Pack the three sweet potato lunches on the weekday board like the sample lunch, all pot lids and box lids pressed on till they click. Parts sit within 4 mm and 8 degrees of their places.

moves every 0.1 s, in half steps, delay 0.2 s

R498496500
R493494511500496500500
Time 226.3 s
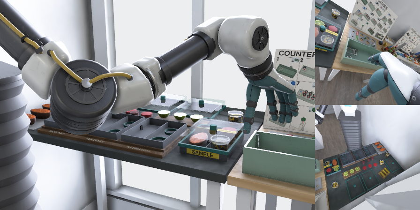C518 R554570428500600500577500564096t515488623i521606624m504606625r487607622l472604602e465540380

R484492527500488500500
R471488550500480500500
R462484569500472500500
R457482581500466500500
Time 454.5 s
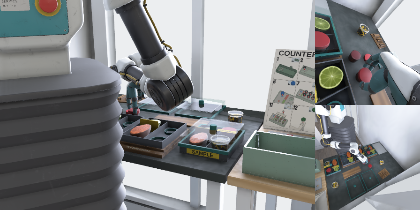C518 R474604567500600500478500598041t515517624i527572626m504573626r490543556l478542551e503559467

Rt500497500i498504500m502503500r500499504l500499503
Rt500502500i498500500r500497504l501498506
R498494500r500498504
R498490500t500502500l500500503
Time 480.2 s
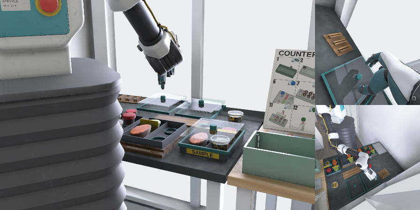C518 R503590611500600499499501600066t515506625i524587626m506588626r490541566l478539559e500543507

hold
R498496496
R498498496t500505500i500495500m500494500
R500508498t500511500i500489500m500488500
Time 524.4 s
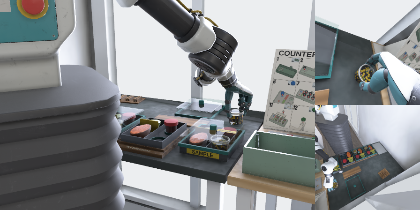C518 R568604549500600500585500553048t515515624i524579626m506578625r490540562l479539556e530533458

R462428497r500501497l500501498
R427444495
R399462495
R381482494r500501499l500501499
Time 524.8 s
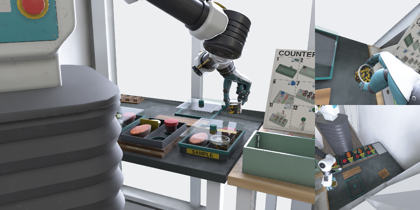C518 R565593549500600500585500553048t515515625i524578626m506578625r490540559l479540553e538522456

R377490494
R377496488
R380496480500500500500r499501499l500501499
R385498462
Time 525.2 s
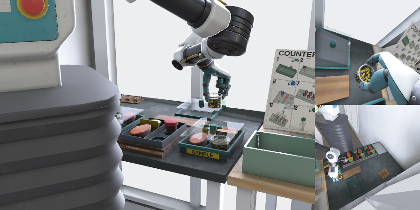C518 R545588548500600500585500553048t515515625i524578626m506578625r490542557l478541552e537524455

R394498445
R407498424
R420498409
R431498398
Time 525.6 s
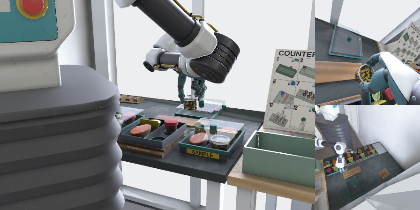C518 R523588542500600500585500553048t515515625i524578626m506578625r490542556l478542551e528538451

R437498396
R439500394
R441502396
R446504405
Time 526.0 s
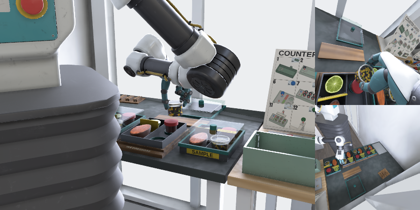C518 R510588524500600501585499553048t515515625i524578626m506578625r490542556l478542551e526544438

R453506419
R464512438
R473516460
R485512479
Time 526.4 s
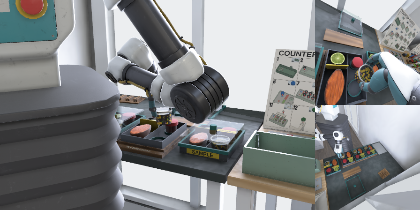C518 R500588505500600500585500553048t515515625i524578626m506578625r490542556l478542551e515553421

hold
hold
R498498502
hold
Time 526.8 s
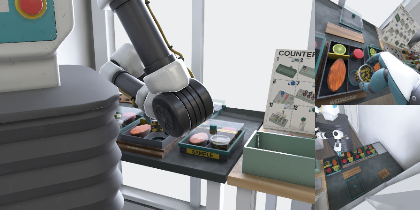C518 R497591499500600500585500553048t515515625i524578626m506578625r490542556l478542551e507556414

hold
hold
R494500502
hold
hold
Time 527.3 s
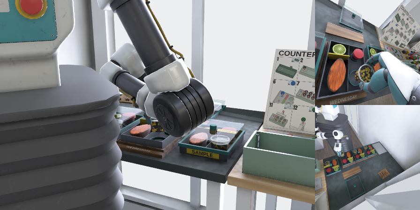C518 R497591500500600500585500553048t515515625i524578626m506578625r490542556l478542551e508556414

hold
R496514502
R496530500
R496540500
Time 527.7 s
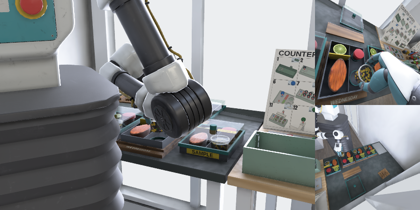C518 R496591500500600500585500553048t515515625i524578626m506578625r490542556l478542551e507556414

R498538500
R498532500
R498524500
R496512500
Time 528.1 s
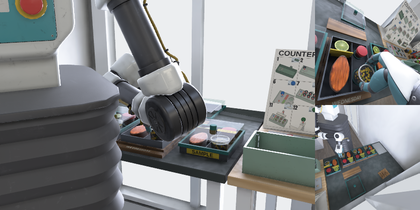C518 R496599500500600500585500553048t515515625i524578626m506578625r490542556l478542551e504557412

Rt500515498m500494499r500501500
hold
R498498500
hold
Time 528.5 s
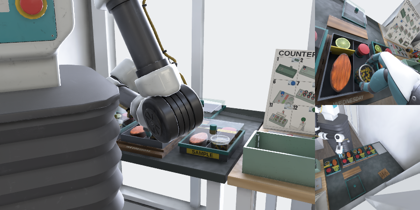C518 R496602500500600500585500553048t515516625i524578626m506578625r490543556l478542551e502558411

hold
Rt501511498i499494499m500495499
Rt500504500i500498500m500498500
Rt500499500i500501500m500501500
Rt500497500i500503500m500503500
Rt500495500i500505500m500505500
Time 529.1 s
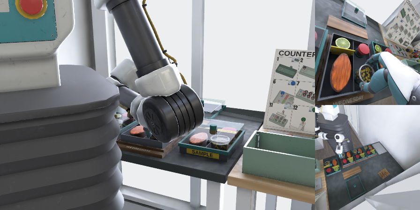C518 R496602500500600500585500553049t514515624i524579626m506578625r490543556l478542551e502558411

Rt500491500i500509500m500509500r500498503l501498503
Rt500493500i500506500m500506500r500499503l501497504
Rt501497500r500498506l500499503
Rr500499505l500499502
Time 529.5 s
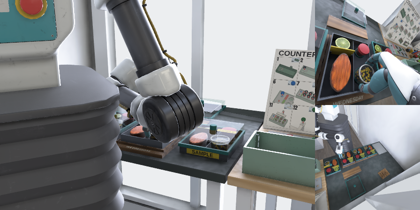C518 R496602500500600500585500553057t514511625i524583626m506583626r490543556l478542551e502558411

R498494500r500500504l500500502
R498490500r500500502
R498478502r500500502l500500502
R498466504
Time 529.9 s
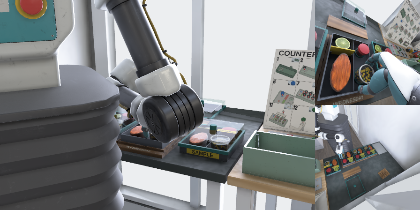C518 R496601500500600500585500553066t515506625i524588626m506588626r490541563l478539556e502558411

R507452520500498500500r500500502l501500502
R520450537
R538456566l501500502
R552470587500498500500
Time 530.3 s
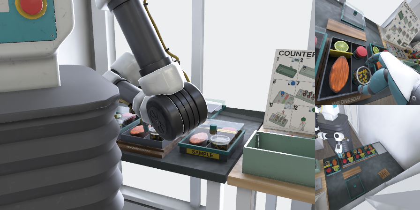C518 R497596501500600500585500553067t515506625i524588626m506588626r490541566l478539558e506557413

R561484602500496498500
R563492604
R565496604500496500500
R567496602
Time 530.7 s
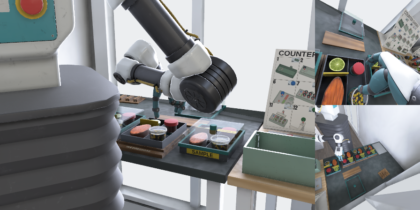C518 R506590516500600500584500555067t515506625i524588626m506588626r490541566l479539560e524546431

R573496599500496500500
R576496593
R584496589
R588498584502498498500
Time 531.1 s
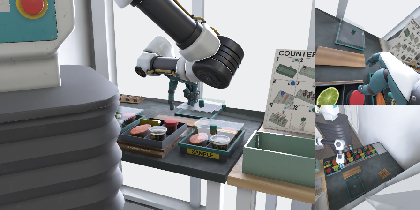C518 R518590533499600499583501556067t515506625i524588626m506588626r490541566l479539560e530538446

R592498582502496498500
R591498578
R587498572502496500500
R578498565
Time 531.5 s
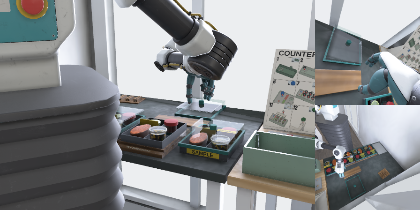C518 R534590550500600499582501558067t515506625i524588626m506588626r490541566l479539560e528536457

R564498552502496498500
R547500539
R523500520
R506500506
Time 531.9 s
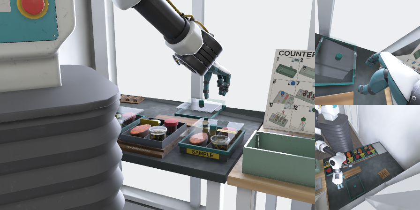C518 R552590566499600500581501559067t515506625i524588626m506588626r490541566l479539560e521536470

hold
hold
hold
hold
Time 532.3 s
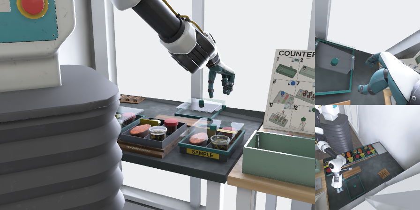C518 R556590568500600500580500560067t515506625i524588626m506588626r490541566l479539560e518535474

hold
R498494496
hold
hold
hold
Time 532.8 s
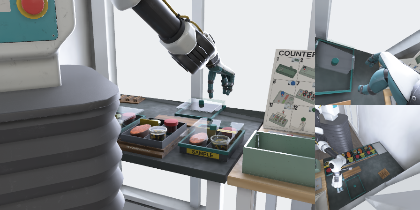C518 R556590568500600500580500560067t515506625i524588626m506588626r490541566l479539560e518536474

B500499501
B498495510
B495486525
B493477540
B492472547
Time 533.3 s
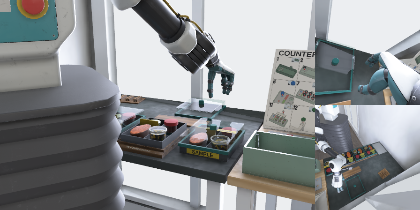C518 R555590569500600500579500561067t515506625i524588626m506588626r490541566l479539560e518535474

B492472547
B493478537
B496488521
hold
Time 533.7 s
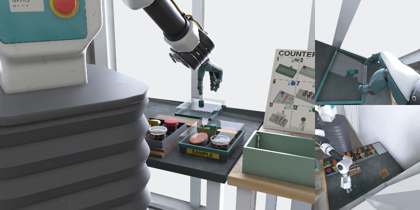C518 R546591585500600500572500570067t515506625i524588626m506588626r490541566l479539560e520535486

hold
R496494494
hold
hold
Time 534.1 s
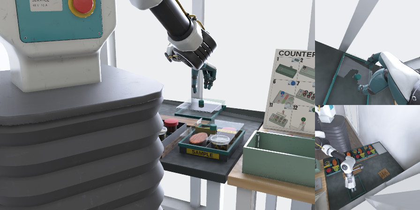C518 R541590589500600500569500573067t515506625i524588626m506588626r490541566l479539560e521536489

hold
hold
hold
hold
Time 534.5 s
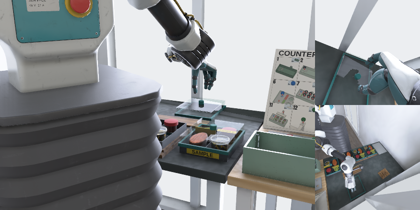C518 R542590589500600500569500572067t515506625i524588626m506588626r490541566l479539560e521535489

hold
R500510498t500502500i500499500m500498500
R500524500t500511500i500489500m500488500
R498538500t500511500m500488500
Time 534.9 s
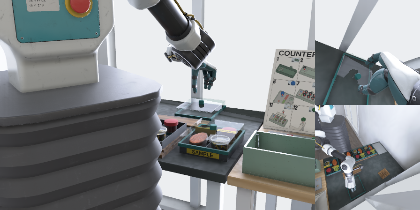C518 R542590589500600500569500572067t515506625i524588626m506588626r490541566l479539560e521536489

R500540502t500511500i500489500m500488500
R498540498t500509500m500494500
R498534498t500502500i500494500m500495500
R498526496t500503500
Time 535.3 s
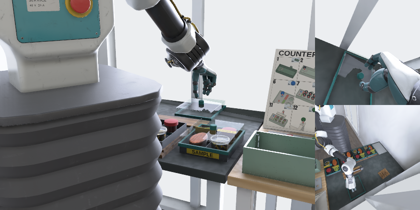C518 R542597590500600500569500572044t515517625i524577626m506575626r490541566l479539560e516537491

R500518498t500506499i500495499m500496499r500500499l500500499
R500508496t500502500i500499500m500500499l500499500
Rm500501500
Rt500499500i500501500
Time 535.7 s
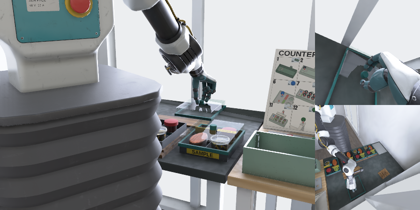C518 R542603590500600500569500573032t515523625i524570625m506569625r490541566l479539559e512539493

hold
Ri500501500
Rt500511500i500489500m500488500
R498498496t500505499i500497499m500497499l500501499
Rt501514497i499493498m500494498r500500497l501501498
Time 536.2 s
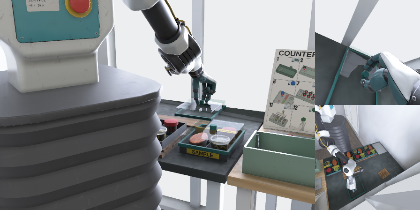C518 R542603590500600500569500573031t515524624i524570625m506570625r490541566l479538560e512539493

Rt502518495i499492498m500493497l501500497
Rr500500497l501500497
Rt501514496r500500497
R500492498r500500497l500500498
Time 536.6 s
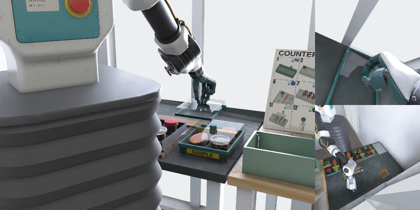C518 R542604590500600500569500573015t515533623i524563625m507562624r490540563l479539557e512539493

R500482498r500500497l500500498
R500464498l500501498
R498446496t501515495i498491497m499493497r500501497l500501498
R498430494
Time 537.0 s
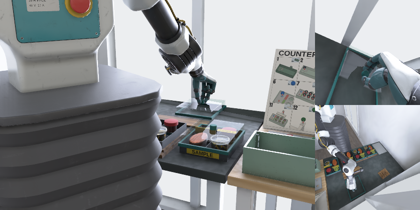C518 R542602590500600500569500572014t515533624i524562625m507562624r490540560l479539554e512539493

R495416492l500501498
R479416479t502515495r500501499
R449430457
R422454435
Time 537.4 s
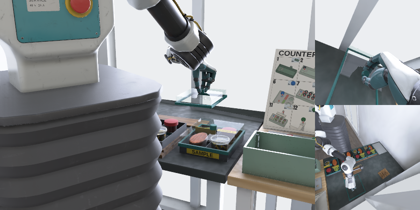C518 R542589589500600500569500572014t515533624i523562625m506562624r490541557l478541552e520536490

R407474426m500493498r499501499l500501500
R402488420
R404496420
R408498416
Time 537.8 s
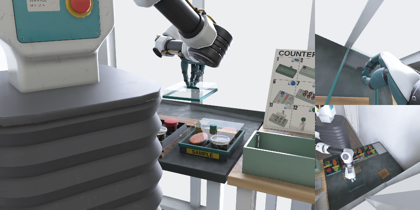C518 R527582578501600501569499573014t515533624i523562625m506562625r490542556l478542551e531533481

R414498412
R421498403
R431498396
R443498390
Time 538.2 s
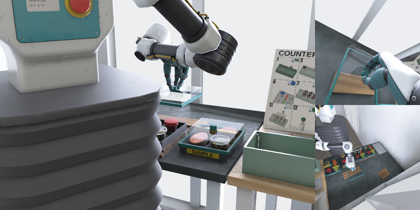C518 R511582562500600501569499573014t516533624i523562625m506562625r490543556l478542551e534537473

R454498385
R462500382
R466500382
R468502388
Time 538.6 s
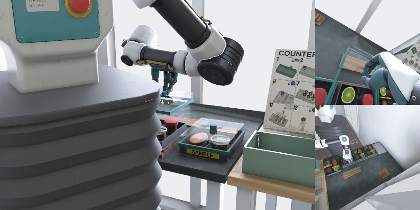C518 R501581541500600501569499573014t516533624i523562625m506562625r490543556l478542551e535541462

R471504400
R477510419
R480516443
R486514467
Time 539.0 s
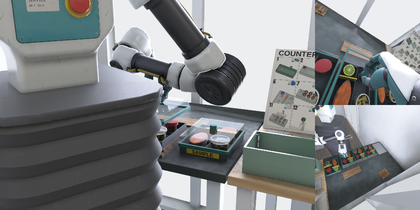C518 R496582520500600501569500572014t516533624i523562625m506562625r490543556l478542551e532549444

R493508484
hold
hold
R496498502
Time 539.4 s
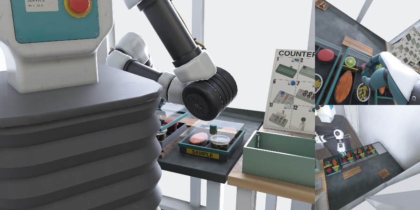C518 R494585514500600500569500572014t516533624i523562625m506562625r490543556l478542551e524554433

R494500500
R490512501502498496500
R484526499503496492500
R484532499503494490500
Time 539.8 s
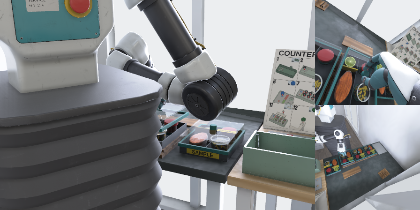C518 R494585514500600500569500573014t516533624i523562625m506562625r490543556l478542551e524554433

R488530497503496490500t500515495
R494520498
R498514500
R504506504
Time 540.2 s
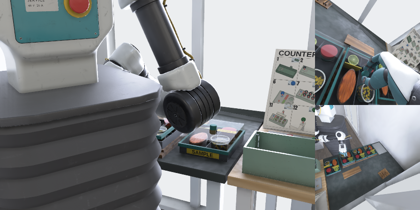C518 R492591514506600502567494574014t515533624i523562625m506562625r490543556l478542551e513559427

R510502505
R508498503500500502500
R504500502
R502502502498498506500
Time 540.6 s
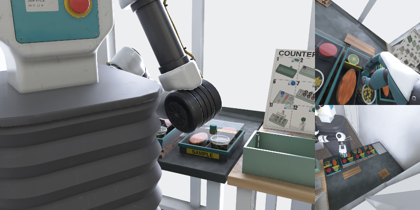C518 R493593514506600502567494574014t515533624i523562625m506562625r490543556l478542551e514559426

R502504502499500508500
R498504500499500508500
R494502498
hold
